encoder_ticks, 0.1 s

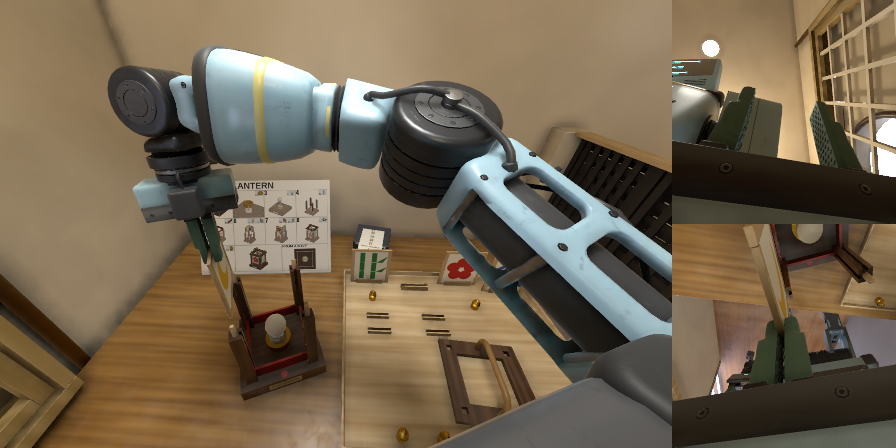R joints 121 -5 -96 61 121 -98 65, 437 68 1199, -16 -1 -99, 2 -100 1, 4. L joints -45 -2 2 117 2 88 6, 118 266 1051, 48 5 88, 4 100 -7, 52. Torso joints 512. Base. Camera 104 -26 1455, 78 -25 -57, -30 -95 0
3420,1995,953,2743,3421,931,2787,4,1535,2028,2071,3380,2069,3049,2121,52,512,0,0,2048

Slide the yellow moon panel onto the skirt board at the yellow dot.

3421,2011,951,2784,3408,958,2805,0,1535,2028,2071,3380,2069,3049,2121,52,512,0,0,2048
